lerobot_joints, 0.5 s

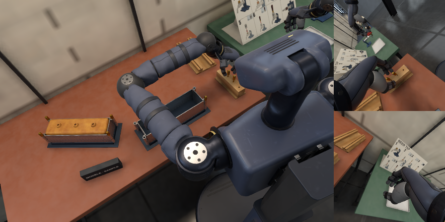R joints 93 91 -71 121 -98 77 -148, 445 -400 212, 0 0 -100, 100 0 0, 21, tips 15 29 124, 21 65 125, 4 65 125, -13 65 122, -27 67 109. L joints 95 19 -87 104 99 -56 -7, 421 -97 149, 0 0 -100, 0 100 0, 25, tips 15 -27 124, 24 -67 126, 6 -67 125, -10 -41 65, -21 -39 59. Torso joints 678. Base. Camera -178 318 946, 55 -10 -83, -37 -92 -13
{"right_j1.pos": 93.2, "right_j2.pos": 90.9, "right_j3.pos": -71.5, "right_j4.pos": 121.4, "right_j5.pos": -97.5, "right_j6.pos": 76.9, "right_j7.pos": -148.5, "right_grip.pos": 22, "right_thumb_x.pos": 15.1, "right_thumb_y.pos": 29.2, "right_thumb_z.pos": 124.0, "right_index_x.pos": 21.1, "right_index_y.pos": 65.2, "right_index_z.pos": 125.0, "right_middle_x.pos": 4.2, "right_middle_y.pos": 64.9, "right_middle_z.pos": 124.8, "right_ring_x.pos": -13.0, "right_ring_y.pos": 64.8, "right_ring_z.pos": 121.6, "right_little_x.pos": -27.5, "right_little_y.pos": 67.3, "right_little_z.pos": 109.4, "left_j1.pos": 94.6, "left_j2.pos": 19.1, "left_j3.pos": -87.2, "left_j4.pos": 103.6, "left_j5.pos": 99.0, "left_j6.pos": -56.3, "left_j7.pos": -6.5, "left_grip.pos": 26, "left_thumb_x.pos": 15.4, "left_thumb_y.pos": -27.1, "left_thumb_z.pos": 124.4, "left_index_x.pos": 23.9, "left_index_y.pos": -66.8, "left_index_z.pos": 125.6, "left_middle_x.pos": 6.1, "left_middle_y.pos": -66.9, "left_middle_z.pos": 125.4, "left_ring_x.pos": -9.8, "left_ring_y.pos": -41.1, "left_ring_z.pos": 65.0, "left_little_x.pos": -21.3, "left_little_y.pos": -38.8, "left_little_z.pos": 59.1, "t1.pos": 677.8, "forward.pos": 0.0, "left.pos": 0.0, "turn_left.pos": 0.0}

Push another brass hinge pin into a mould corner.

{"right_j1.pos": 93.2, "right_j2.pos": 91.0, "right_j3.pos": -71.5, "right_j4.pos": 121.3, "right_j5.pos": -97.5, "right_j6.pos": 76.8, "right_j7.pos": -148.6, "right_grip.pos": 22, "right_thumb_x.pos": 15.1, "right_thumb_y.pos": 29.0, "right_thumb_z.pos": 124.0, "right_index_x.pos": 21.2, "right_index_y.pos": 65.3, "right_index_z.pos": 125.0, "right_middle_x.pos": 4.2, "right_middle_y.pos": 64.9, "right_middle_z.pos": 124.7, "right_ring_x.pos": -13.0, "right_ring_y.pos": 64.5, "right_ring_z.pos": 121.2, "right_little_x.pos": -27.5, "right_little_y.pos": 66.7, "right_little_z.pos": 109.2, "left_j1.pos": 92.1, "left_j2.pos": 12.9, "left_j3.pos": -88.7, "left_j4.pos": 97.1, "left_j5.pos": 96.3, "left_j6.pos": -54.7, "left_j7.pos": -7.2, "left_grip.pos": 26, "left_thumb_x.pos": 15.3, "left_thumb_y.pos": -27.2, "left_thumb_z.pos": 124.4, "left_index_x.pos": 23.8, "left_index_y.pos": -67.0, "left_index_z.pos": 125.6, "left_middle_x.pos": 6.1, "left_middle_y.pos": -66.3, "left_middle_z.pos": 125.3, "left_ring_x.pos": -9.8, "left_ring_y.pos": -40.2, "left_ring_z.pos": 65.6, "left_little_x.pos": -21.0, "left_little_y.pos": -38.8, "left_little_z.pos": 59.3, "t1.pos": 677.9, "forward.pos": 0.0, "left.pos": 0.0, "turn_left.pos": 0.0}
